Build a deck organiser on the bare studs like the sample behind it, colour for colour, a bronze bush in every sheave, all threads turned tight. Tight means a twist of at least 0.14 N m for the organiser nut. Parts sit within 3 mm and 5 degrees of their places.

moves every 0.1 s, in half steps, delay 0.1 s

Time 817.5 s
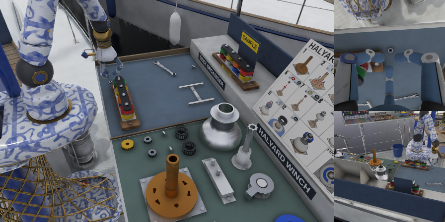C542 R431668505500600499525501597024t500480633i517510633m483510633e416539458

R498508501500496500500
R499500498
hold
hold
hold
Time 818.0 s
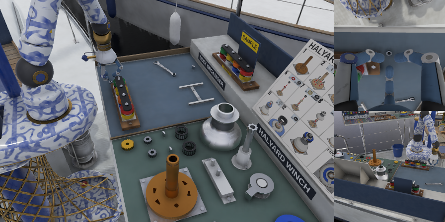C542 R431670505500600500522500598024t500480633i517510633m483510633e418541460

R500508500500524500500
R499518498500546500500
R499526498500548500500
R499528498502540499500
R502530499502524499500
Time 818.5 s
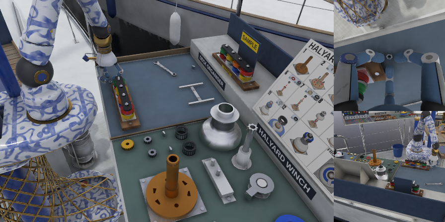C542 R431675505500600500549500587024t500480633i517510633m483510633e418542463

R500528500
R500518500
R500506500500500500500
hold
Rm500499500
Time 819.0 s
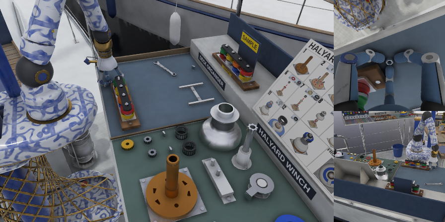C542 R431679505500600500555500584024t500481632i517510632m483511632e419545467

Rt500503500i498499500m502498500
Rt500505500i496498500m504497500
R500502500
Rt500504501i496498501m504498501
Rt500503501i496498501m504498501
Rt500503500i496498500m504498500
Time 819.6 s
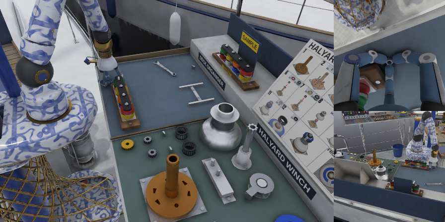C542 R431679505500600500555500584014t500486632i513508632m487508632e419545467

Rt500504500i496498500m504497500
Rt500501499i497498498m503498498
Rt500506495i491495493m509495493
Rt500510492i485491487m515491487
R500500500t500512491i484491486m516491486
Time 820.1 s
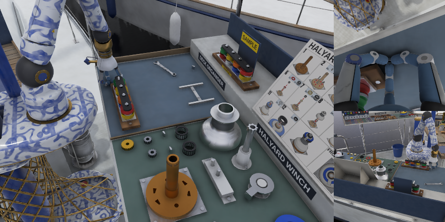C542 R431679505500600500555500584008t500488631i511506632m490506632e419545467

R500492500t500511492i484491487m515491487
R500480500500496500500
R501464497500476500500
R501452497500452500500
R505448496500428500500
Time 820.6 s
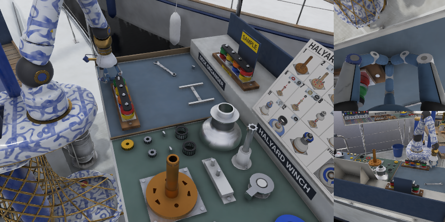C542 R431674505500600500544500590008t500489631i511506631m490506631e418543464

R507448492498408501500
R511452486498398501500
R516456482500396500500
R521462474500396500500
R525468468498396501500
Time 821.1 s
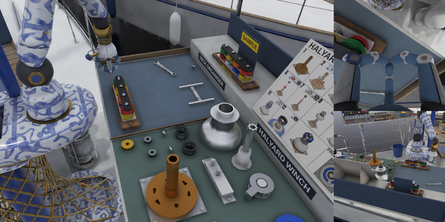C542 R434661501500600500460500592008t500489631i511506631m490506631e416538451

R529474464498396501500
R531478463500396500500
R530480461500396500500
R530484461500402500500
R529490464500428500500
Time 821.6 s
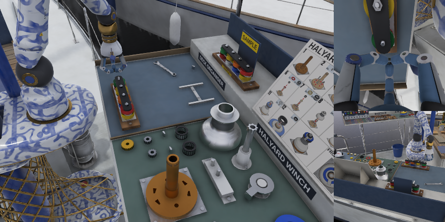C542 R442654491499600500401499512008t500489631i511506631m490506631e413535439

R526494470500460500500
R514498482497484499500
hold
hold
hold
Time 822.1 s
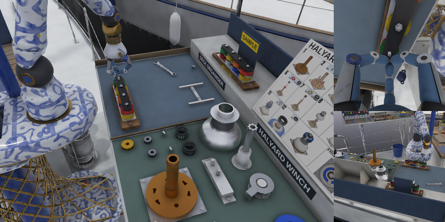C542 R446653487500600499400500493008t500489631i511506631m490506631e413535438

R500506500502500499500
R500512500
R500518500500496500500
R500520500500488500500
R500516500500472500500
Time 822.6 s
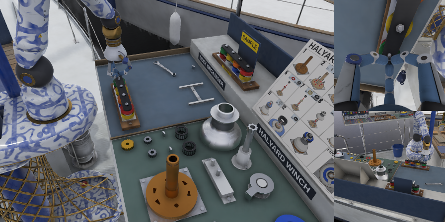C542 R446656487500600500400500491008t500489631i511506631m490506631e415535438

R500510500500456500500
R500506500500450500500
R500506500500452500500
R500502500500470500500
hold
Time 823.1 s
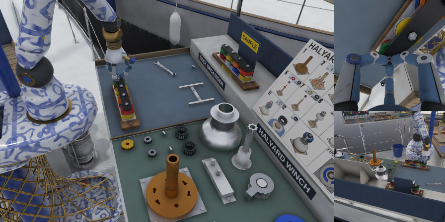C542 R446659487500600500411500454008t500489631i511506631m490506631e420537437

R500500500
hold
hold
R500504500
R500506500
R500504500500510500500
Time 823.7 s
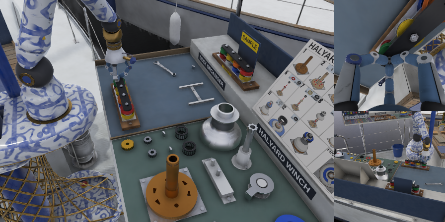C542 R446659487500600500412500453008t500489631i511506631m490506631e420537437

R500500500500526500500
R500500500500548500500
R500500500500568500500
R500500500500588500500
R500500500500602500500
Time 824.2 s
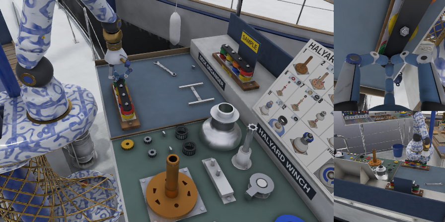C542 R446660486500600500400499492008t500489631i511506632m490506631e419537438

R500500500500610500500
R500500500500612500500
R500500500500612500500
R500500500500612500500
R500500500500612500500
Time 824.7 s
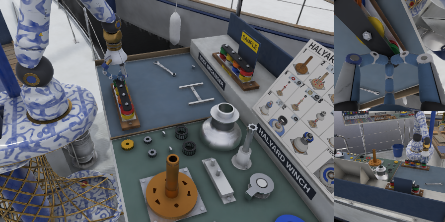C542 R446660486500600500441500581008t500489631i511506632m490506631e415536442

R500500500500612500500
R500500500500610500500
R500500500500612500500
R500500500500612500500
R500500500500612500500
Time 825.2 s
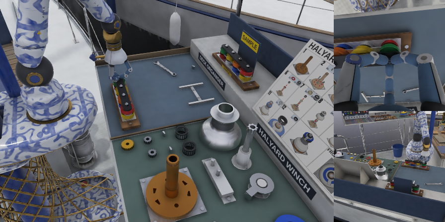C542 R446660486500600500540500592008t500489631i511506632m490506631e412535445

R500500500500612500500
R500500500500610500500
R500500500500610500500
R500500500500612500500
R500500500500612500500
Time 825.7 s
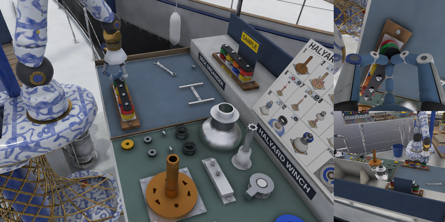C542 R446660486500600500599500513008t500489631i511506632m490506631e410535447

R500500500500612500500
R500500500500612500500
R500500500500612500500
R500500500500612500500i484492487m515490488
R500500500500612500500
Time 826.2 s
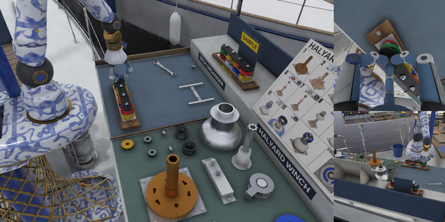C542 R446660486500600499561500421008t500489631i511506632m490506631e409535449

R500500500500610500500
R500500500500610500500
R500500500500612500500
R500500500499606498500
R500500500499566498500
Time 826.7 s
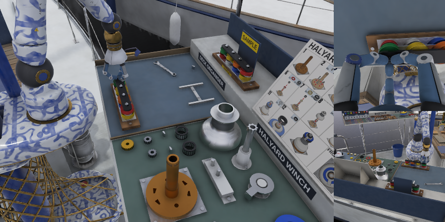C542 R446660486499600500464500407008t500489631i511506632m490506632e407535451

R500500500500524500500
hold
hold
R500500500500494500500t500508494i487494490m511492491
R500500500500486500500t500503498i495498497m504497497
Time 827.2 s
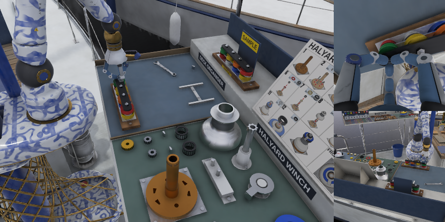C542 R446660486499600500446500416008t500489631i511506632m490506632e407535451

R500500500500478500500t500499500i501500500m500501500
R500500500500468500500t500498500i501501500m499501500
R500502500500436500500t500498500i502501500m498501500
R500500500500404500500t500498500i502501500m498501500
R502500499500388500500t500497500i503501500m497502500
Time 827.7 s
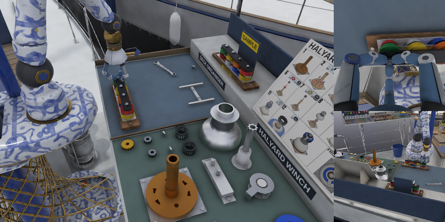C542 R446660486499600500483499401013t500486632i512507632m488507632e407535451

R500500500500384500500t500497500
R500500500500384500500t500498500
R500500500500384500500
R500500500500384500500
R499500498500384500500t500499501
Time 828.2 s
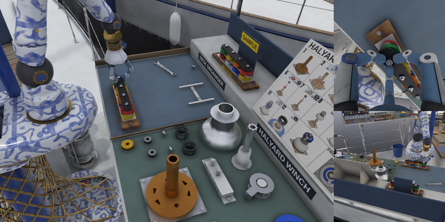C542 R446660487500600499579499438018t500483632i515508632m485509632e409535449

R501500497500384500500
R500500500501384502500m499500501
R500500500501384502500
R500498500500384500500
R500498500500384500500e512500488
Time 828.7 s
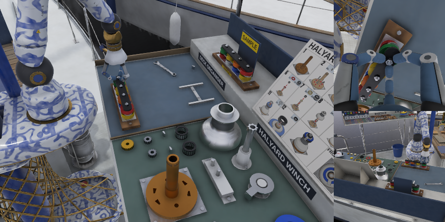C542 R446660486500600500592500540019t500482633i515508632m485509633e410535447

R500500500500384500500i501501501
R502500499500386500500
R500500500500384500500
R498500501500384500500
R500500500500384500500
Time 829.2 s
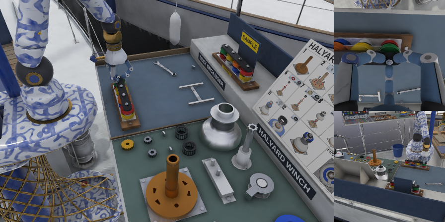C542 R446660486500600500509500600020t500482633i516509633m484509633e413535445

R500500500500384500500
R500500500500384500500
R500500500500384500500
R500500500500386500500
R500498500500386500500
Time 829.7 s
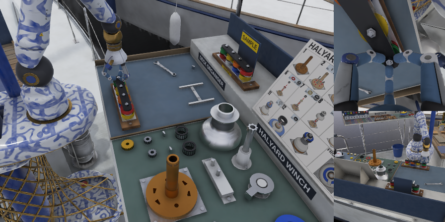C542 R446660487499600500416499555020t500482633i516509633m484509633e416536442

R500498500500392500500
R500500500500432500500e513504485
R500500500500474500500
hold
hold
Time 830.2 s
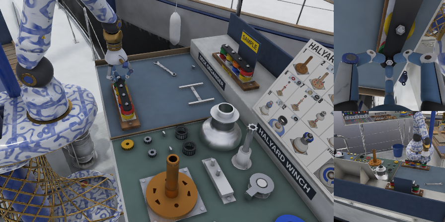C542 R446660486499600500400499495020t500482633i516509633m484509633e419537439

R500500500502508499500t500503500i497498500m503499500
R500500500502514499500t500505500i495497500m505498500
R500500500500518500500t500505500
R500500500498526501500t500505500i495497500m505497500
R500500500500558500500t500499500i499500500m505497500
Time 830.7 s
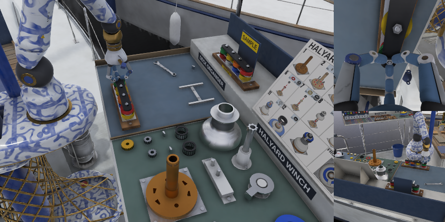C542 R446660487500600500400500506011t500487633i512507633m488507633e418537439

R500500500500594500500t500501499i497498498m503498498
R499500498500612500500t500505496i491495493m507495493
R502500499500616500500t500510493i486493489m512493489
R500500500500618500500t500511492i485492488m513492488
R500498500500618500500t500509493i486493489m513492489
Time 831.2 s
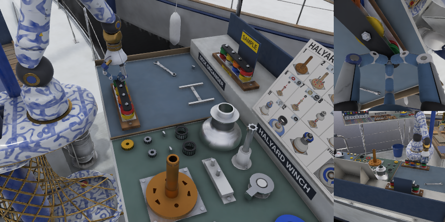C542 R446660487500600500443500582008t500488632i511506632m490506632e415536442

R500498500500616500500t500509494
R500498500500616500500m512493490
R500498500500618500500
R500498500500618500500
R500498500500616500500
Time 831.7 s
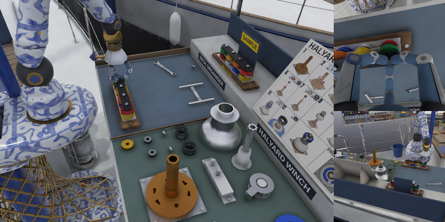C542 R446660486500600500546500589007t500488631i510506632m490506632e412535445

R500498500500616500500
R500498500500616500500
R500498500500616500500
R500498500500616500500
R500498500500618500500
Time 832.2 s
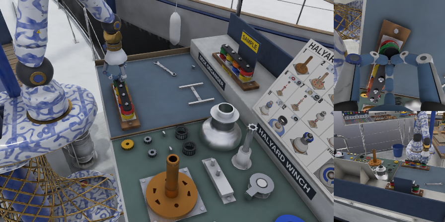C542 R446660486500600499600500501007t500488631i510506632m490506632e410535448

R500498500500618500500
R500498500500616500500
R500498500499616498500
R500498500499616498500
R500498500500616500500
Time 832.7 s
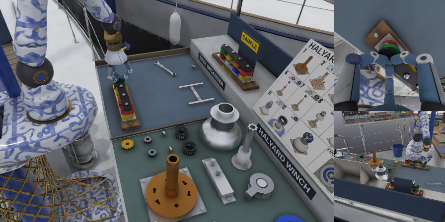C542 R446660486500600499548499412007t500488631i510506632m490506632e409535450

R500498500500618500500
R500498500500618500500
R500498500500608500500
R500498500500568500500
hold
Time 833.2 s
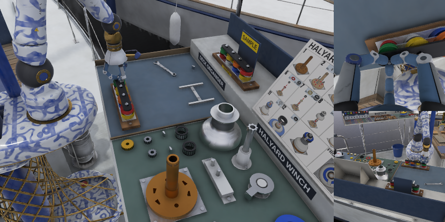C542 R446660486499600500450500413007t500488631i510506632m490506632e407535451

R500498500499504498500t500507496i489493492m511494492
Rt500506497i491494494m509495494
R500498500500500500500
Rt500506496i491494493
hold
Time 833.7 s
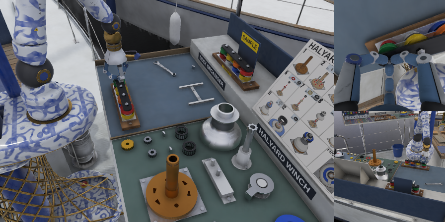C542 R446660486500600500446500416008t500488632i511506633m490506632e406535452

R500500500500498500500t500505497i493496495m507496495
R500500500500494500500t500502499i497499498m502498498
R500498500500488500500t500499500i501500500m499500500
R502498499500480500500t500498500i501500500m499501500
R500500500500468500500t500498500i502500500m499501500
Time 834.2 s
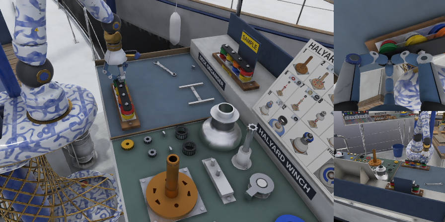C542 R446660486500600500452500412011t500487632i512507633m489506633e407535451

R500500500500436500500t500498500i502501500m499501500
R500500500500404500500t500496500i504502500m497502500
R500500500500388500500t500497500i503502499m497502499
R500500500500384500500
R500500500500384500500
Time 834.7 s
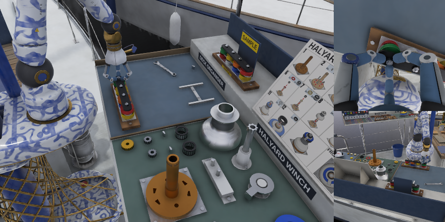C542 R446660487500600500525500403018t500483632i515508633m485508632e408535450

R500498500500384500500
R502498499500384500500
R502500499500384500500
R500500500498384501500
R499500498498384501500
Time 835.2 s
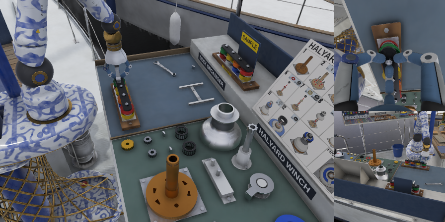C542 R446660486500600500597500476020t500483632i516509632m485509632e409535449

R500500500500384500500
R500500500500384500500
R500500500500384500500e514500487
R500500500500384500500
R500500500500384500500
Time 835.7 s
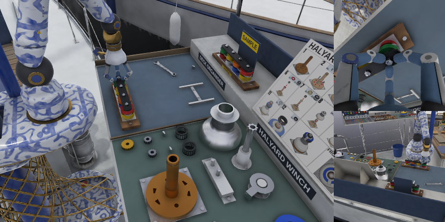C542 R446660487501600500567500574020t500483632i516509632m485509632e411535446

R498500501498384501500
R500498500498386501500
R502498499500386500500
R500500500500384500500
R497500499500384500500
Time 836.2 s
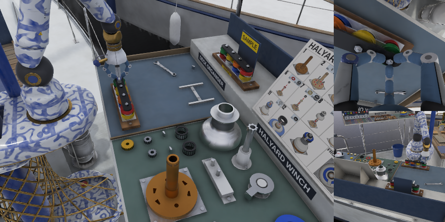C542 R446660487500600500467500594020t500483632i516509632m485509632e414536444

R500500500500384500500
R500500500500384500500
R500500500500384500500
R500500500500392500500
R500500500500432500500
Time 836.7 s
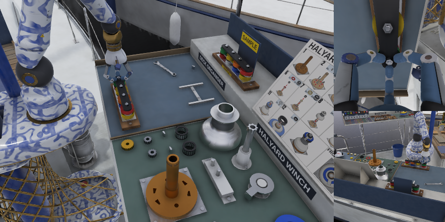C542 R446660487500600500401500516020t500483632i516509632m485509632e417536440

R502500499500476500500
R500498500500496500500
hold
hold
R500500500500508500500t500503500i498499500m502499500
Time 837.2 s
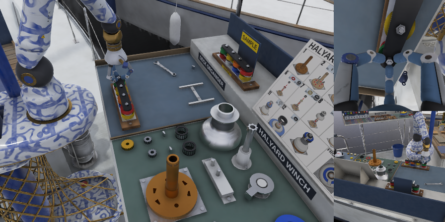C542 R446660487500600500400500495020t500483632i516509632m485509632e419537439

R500500500500514500500t500505500i496498500m504498500
R500500500500516500500t500505500
R500500500500524500500t500505500i496498500m504498500
R500500500500560500500t500499500i496498500m504498500
R499500498500596500500i500501500m504498501
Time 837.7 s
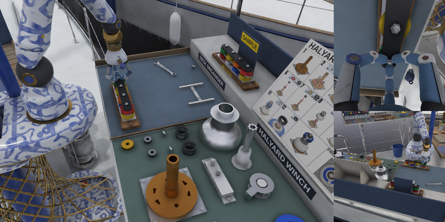C542 R446660487500600500401500514011t500488633i512507633m489507632e418537440

R499500498500612500500t500502498i497498498m502498498
R500500500500616500500t500508496i492496494m507495494
R500500500500616500500t500512493i487493490m512492489
R500500500500616500500t500511493i487492489m512492489
R500500500500618500500i488493490
